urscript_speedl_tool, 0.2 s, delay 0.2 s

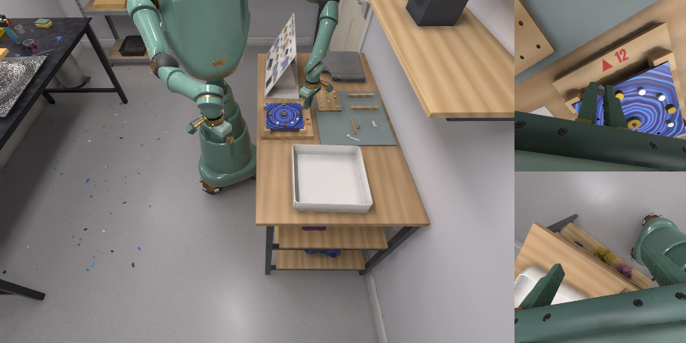R -149 739 644, 0 100 0, -76 0 64, 110. L 232 897 1029, 0 100 1, -66 1 -75, 11. Base. Camera 1797, -1 82 58, 100 2 0

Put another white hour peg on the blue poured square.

speedl(in_tool([0.000, 0.000, 0.000, 0.00, 0.00, 0.00]), a=5) # right
rq_move(0) # right
speedl(in_tool([-0.064, 0.212, -0.012, 0.01, 0.00, 0.84]), a=5) # left
rq_move(240) # left
set_base([0.000, 0.000, 0.00])
